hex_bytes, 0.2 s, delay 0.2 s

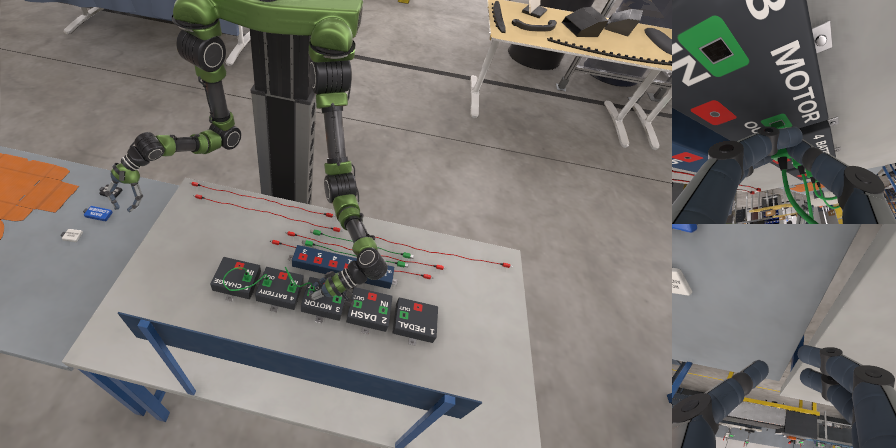R -664 1096 918, -12 81 -57, 98 19 6, 27, tips 0 -23 146, 12 21 147, -12 21 146. L 21 1126 627, -55 81 23, -59 -18 -78, 0, tips 0 10 144, 12 6 140, -12 -15 146. Base. Camera 1203, 6 78 63, 100 -8 0

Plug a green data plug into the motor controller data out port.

800800800800800800C978008008008008008008008008008157FA822800800800FFF800800800800800800800800800800800800
